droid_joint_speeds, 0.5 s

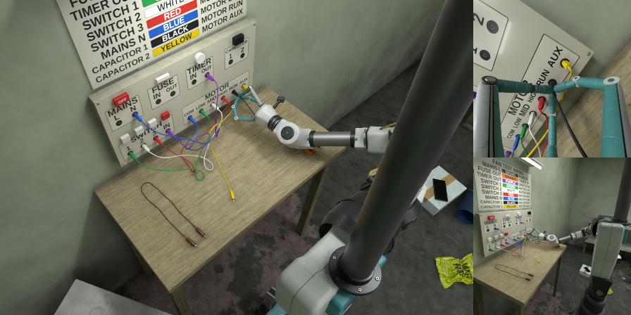R joints 31 66 -56 96 -60 -35 -51, 734 -378 108, 100 0 -3, -3 0 -100, 3, tips 0 -4 167, 8 6 167, -7 5 168. Torso joints 286. Base. Camera -17 295 1036, 44 -41 -80, -66 -75 1

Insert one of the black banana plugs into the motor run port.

[0.03, -0.04, 0.00, -0.04, 0.01, 0.03, -0.02, 1.00, 0.000, 0.002, 0.000, 0.000, 0.000, 0.000, 0.000, 0.000, 0.000, 0.000, -0.001, 0.000, -0.001]
